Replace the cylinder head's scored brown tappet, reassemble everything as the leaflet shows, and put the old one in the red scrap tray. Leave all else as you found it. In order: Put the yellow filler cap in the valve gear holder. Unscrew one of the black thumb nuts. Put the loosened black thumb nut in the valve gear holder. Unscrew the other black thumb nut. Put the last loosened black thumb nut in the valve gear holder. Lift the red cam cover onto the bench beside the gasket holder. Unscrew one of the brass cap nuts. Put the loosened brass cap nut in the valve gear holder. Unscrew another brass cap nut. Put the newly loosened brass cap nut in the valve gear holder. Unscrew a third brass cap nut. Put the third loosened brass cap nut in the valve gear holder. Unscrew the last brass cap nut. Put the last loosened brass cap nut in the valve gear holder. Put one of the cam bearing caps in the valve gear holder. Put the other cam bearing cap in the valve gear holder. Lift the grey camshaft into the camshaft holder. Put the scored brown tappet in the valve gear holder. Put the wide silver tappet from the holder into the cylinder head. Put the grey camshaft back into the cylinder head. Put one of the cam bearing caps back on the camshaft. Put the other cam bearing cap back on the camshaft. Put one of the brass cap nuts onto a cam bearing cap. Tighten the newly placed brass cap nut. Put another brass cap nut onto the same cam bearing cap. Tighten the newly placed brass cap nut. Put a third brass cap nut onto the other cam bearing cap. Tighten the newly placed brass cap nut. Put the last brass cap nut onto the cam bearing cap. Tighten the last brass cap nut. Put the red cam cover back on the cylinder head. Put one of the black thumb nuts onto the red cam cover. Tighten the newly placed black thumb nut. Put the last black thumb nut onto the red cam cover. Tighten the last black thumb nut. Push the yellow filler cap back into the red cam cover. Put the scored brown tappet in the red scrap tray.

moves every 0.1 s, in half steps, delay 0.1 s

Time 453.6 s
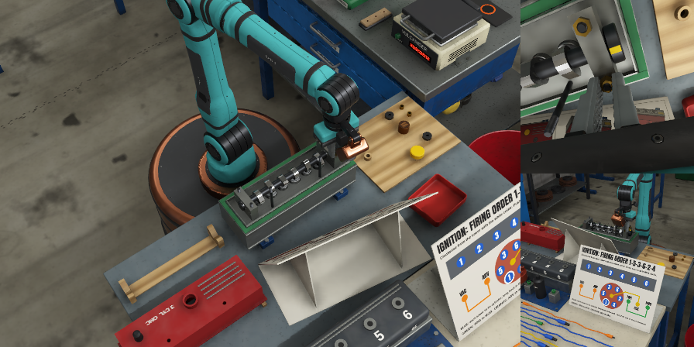C554 R521848511500600500593500536012

R499498502500630500500
R498498502500630500500
R498498502500628500500
R499498503500628500500
R499498503500626500500
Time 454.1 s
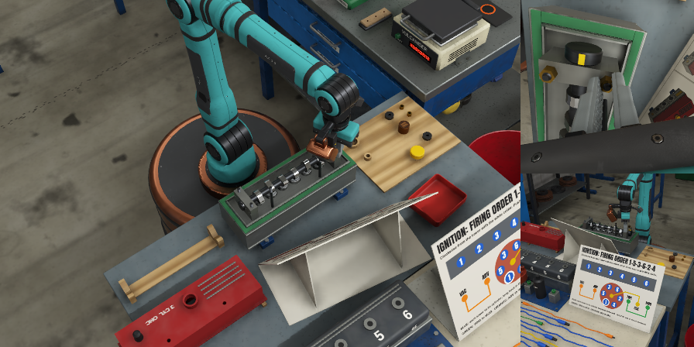C554 R521848511500600500579500439012

R500498503500616500500
R499498502500604500500
R499498502500586500500
R499498502500568500500
R500498502500542500500
